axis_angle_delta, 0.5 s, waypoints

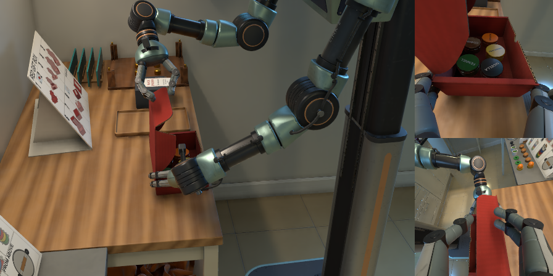R 495 -35 263, -14 74 -66, 98 0 -20, 34, tips 0 -26 146, 12 25 146, -12 25 146. L 455 54 44, 0 -82 -57, -100 0 -1, 126, tips 0 81 141, 12 -81 141, -12 -79 143. Base. Camera 571 1205 834, -14 -86 -50, -99 16 0

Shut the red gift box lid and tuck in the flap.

right position: 0.3 1.1 -0.2; rotation: -0.21 0.32 -0.93 0.5; gripper: 3.5; thumb: 0.0 0.0 0.0; index: 0.0 0.0 0.0; middle: 0.0 0.0 0.1
left position: -0.1 -0.1 -0.3; rotation: 0.05 1.00 0.01 0.7; thumb: 0.0 -1.9 0.7; index: 0.0 1.4 0.6; middle: 0.0 1.5 0.5
base: 0.0 0.0 0.0
